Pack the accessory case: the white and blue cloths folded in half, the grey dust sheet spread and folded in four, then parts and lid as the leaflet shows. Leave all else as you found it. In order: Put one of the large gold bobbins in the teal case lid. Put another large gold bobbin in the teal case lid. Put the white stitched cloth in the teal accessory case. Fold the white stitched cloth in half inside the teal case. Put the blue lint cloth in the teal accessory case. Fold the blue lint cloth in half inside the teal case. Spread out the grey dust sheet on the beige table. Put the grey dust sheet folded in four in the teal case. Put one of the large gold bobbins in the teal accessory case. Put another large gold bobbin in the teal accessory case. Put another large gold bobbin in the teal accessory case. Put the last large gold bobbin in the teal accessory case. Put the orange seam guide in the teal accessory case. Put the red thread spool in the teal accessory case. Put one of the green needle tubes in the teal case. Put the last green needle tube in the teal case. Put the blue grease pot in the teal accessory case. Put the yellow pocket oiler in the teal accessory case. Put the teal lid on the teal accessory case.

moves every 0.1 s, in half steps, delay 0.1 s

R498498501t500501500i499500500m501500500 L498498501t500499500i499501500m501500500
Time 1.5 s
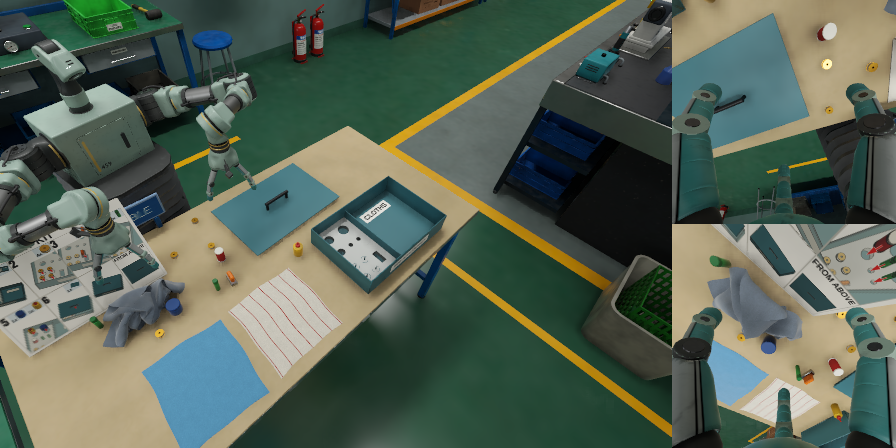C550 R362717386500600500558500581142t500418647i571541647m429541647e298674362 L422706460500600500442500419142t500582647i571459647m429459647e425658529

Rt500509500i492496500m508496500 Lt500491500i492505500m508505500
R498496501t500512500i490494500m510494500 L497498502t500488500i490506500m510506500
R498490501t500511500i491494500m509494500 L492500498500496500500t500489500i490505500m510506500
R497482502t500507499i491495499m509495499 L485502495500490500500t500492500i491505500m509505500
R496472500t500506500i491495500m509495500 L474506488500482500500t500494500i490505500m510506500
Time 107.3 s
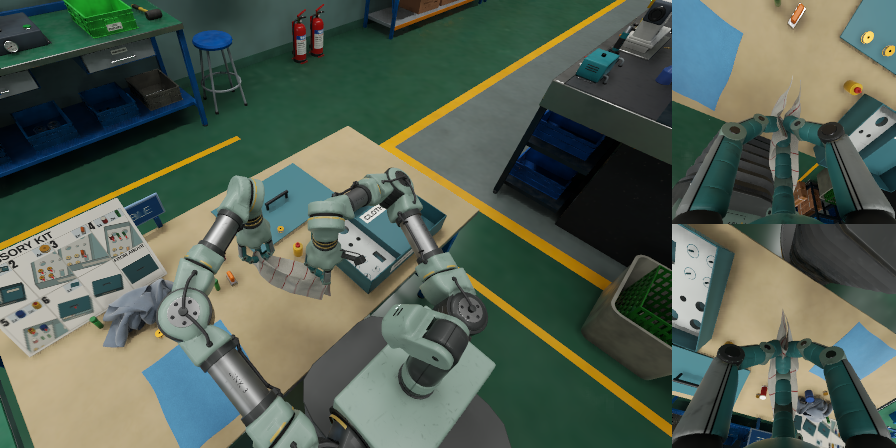C550 R504700370500600500425500433001t500490643i506505643m492503644e549664418 L459700385501600499479501598001t500507646i508492645m494495646e442655318

R500498478499536498500 L521498536503536501500
R499500479499536498500 L523498535503538501500
R498500478500536500500 L523498535503538501500
R497498481500536500500 L523496533501536502500
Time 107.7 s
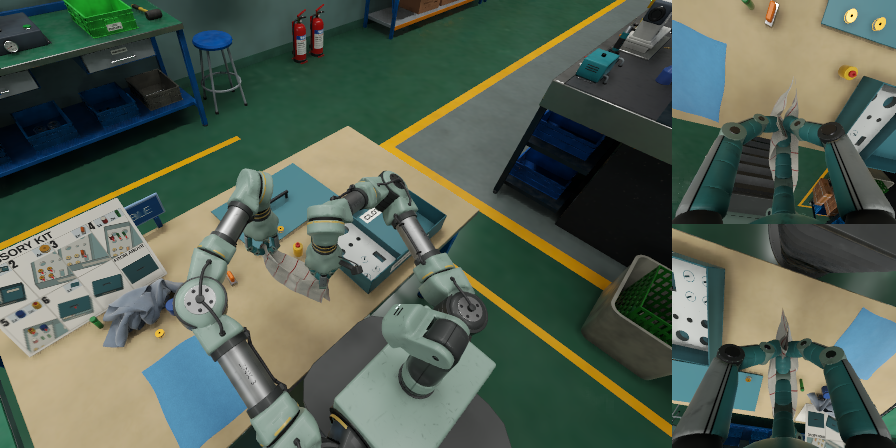C550 R503700368500600500413500450001t500490643i506505643m492503644e546666417 L463701391501600499500501600001t500507646i508492644m494496646e448654324

R497498481500534500500 L525496532501534502500
R496498483499530498500 L522496527501528502500
R499498487499524498500 L516498521503524501500
R501498490499516498500 L509498513
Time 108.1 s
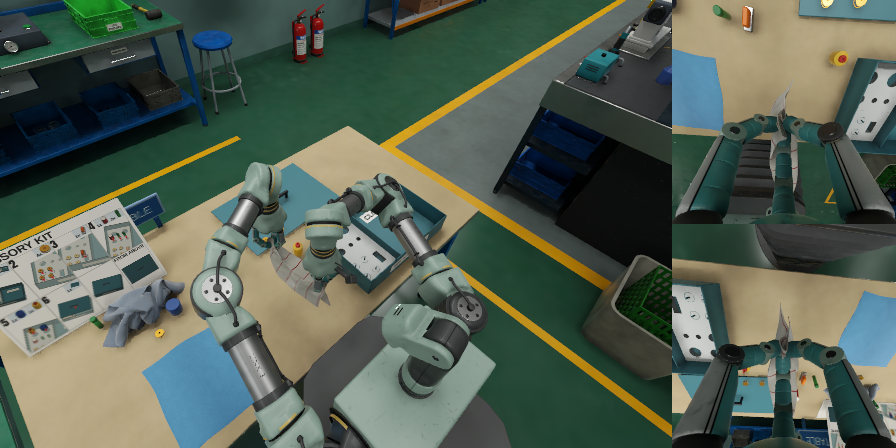C550 R502700365499600500405500468001t500490643i506505643m492503644e542667415 L467700396501600499520501598001t500507645i508492644m494496646e454653329

L504498507501508502500
R502498492 L499498503501504502500
hold
hold
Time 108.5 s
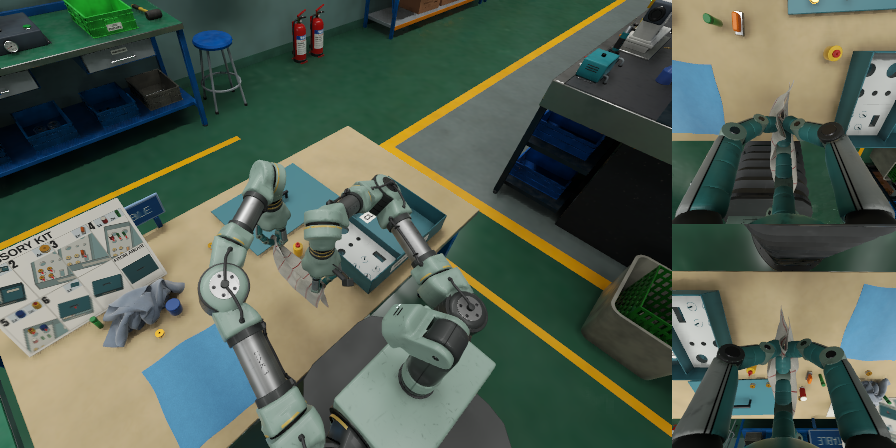C550 R502700365500600500403500475001t500490643i506505643m492503644e542668415 L469700398501600499527501596001t500507645i508492644m494496646e456653330

L497498499
hold
hold
hold
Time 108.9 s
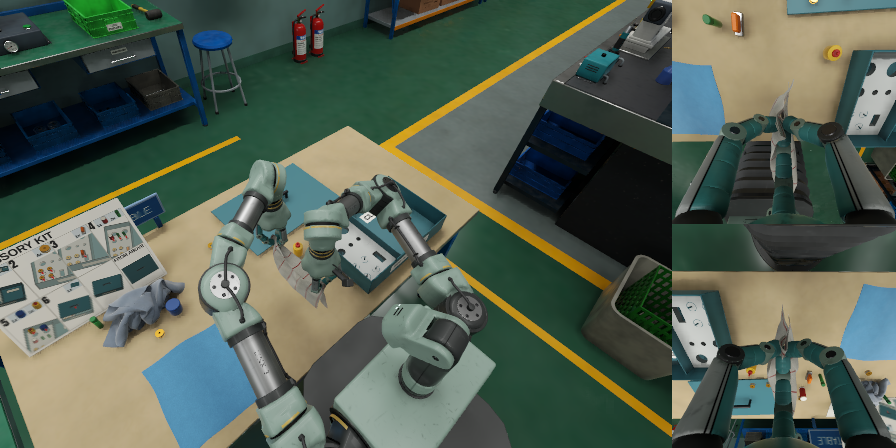C550 R502700365500600500403500475001t500490643i506505643m492503644e541668415 L469700398501600499527501596001t500507645i508492644m494496646e456653330

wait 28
B500497500
B500491500
B501483500
B501476500
